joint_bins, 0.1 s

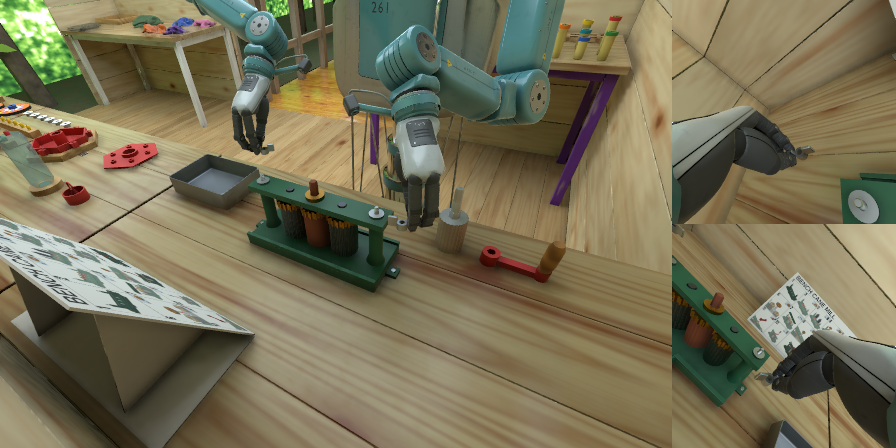R joints 87 49 -114 125 20 -64 94, 456 -171 176, 14 2 -99, 98 12 15, 0, tips 14 41 124, 21 54 126, 4 50 124. L joints 32 8 -28 99 -20 -98 56, 541 205 177, 11 9 -99, -79 -59 -14, 0, tips 15 -41 124, 21 -56 125, 4 -49 124. Torso joints 397. Base. Camera 905 312 484, -64 -42 -64, -51 86 -7

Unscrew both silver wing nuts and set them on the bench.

121 133 126 131 117 128 131 0 128 128 128 128 128 128 128 128 128 126 140 133 125 149 150 111 0 128 127 128 128 128 128 128 128 127 128 128 128 128
